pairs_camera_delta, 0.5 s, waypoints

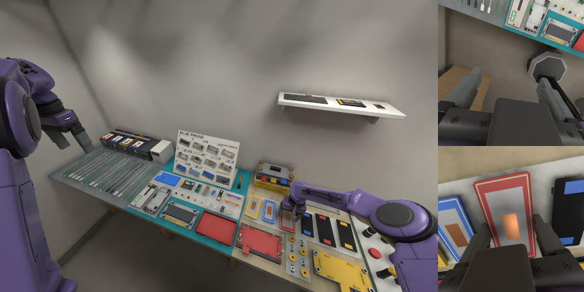R 356 361 757, 0 80 60, 94 20 -27, 71. L -479 2 489, 0 80 60, 98 13 -17, 94. Base. Camera 765, 0 -80 -60

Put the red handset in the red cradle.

R: position x=+0 y=-32 z=-24 rotation rx=+0.2 ry=+0.4 rz=+0.3 grip=-8 | L: position x=+1 y=+0 z=+1 | base forward=+0 left=+0 turn_left=+0.0
